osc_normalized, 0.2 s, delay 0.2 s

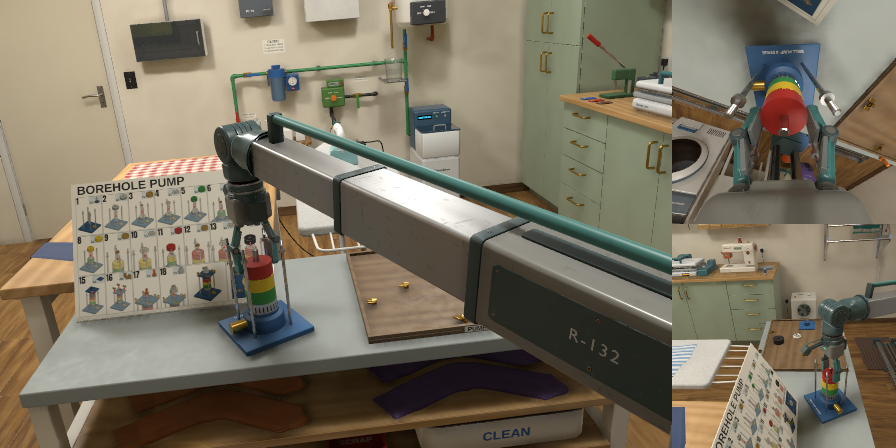R 809 454 149, 0 0 -100, 46 -89 0, 56. Camera -205 356 581, 94 -5 -35, -9 -99 -8

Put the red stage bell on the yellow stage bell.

[0.000, 0.000, 0.000, 0.000, 0.000, 0.000, -0.38]
